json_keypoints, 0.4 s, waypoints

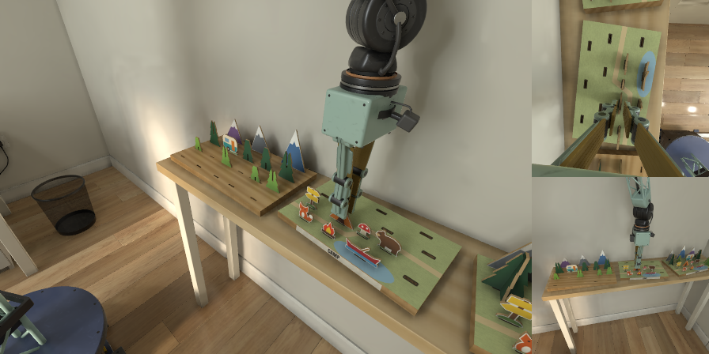R 911 238 831, 0 0 -100, -59 -81 0, 16. Camera 844 -232 1184, -18 82 -54, 98 21 0
{"arm": {"points": [911.3, 238.2, 951.0, 921.8, 252.9, 831.1, 900.6, 223.8, 831.0]}}

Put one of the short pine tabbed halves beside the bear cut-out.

{"arm": {"points": [874.7, 258.4, 1016.0, 885.2, 272.8, 896.0, 864.2, 243.6, 896.1]}}
